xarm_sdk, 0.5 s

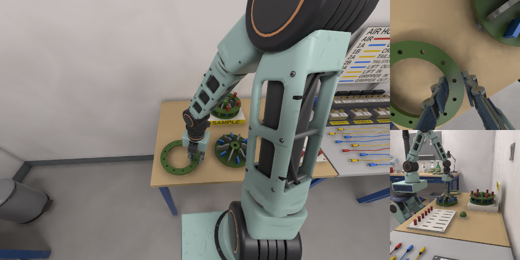R 345 104 847, 0 0 -100, -36 -93 0, 31. Base. Camera -2 130 1463, 65 -4 -76, -6 -100 0
arm.set_servo_cartesian([345.0, 104.1, 846.6, 180.0, -0.3, -21.2])
arm.set_gripper_position(190)
base.move(0.0, 0.0, 0.0)

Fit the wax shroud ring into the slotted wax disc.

arm.set_servo_cartesian([348.2, 34.3, 919.6, 179.7, 0.1, -24.5])
arm.set_gripper_position(92)
base.move(-0.1, -0.1, 0.0)
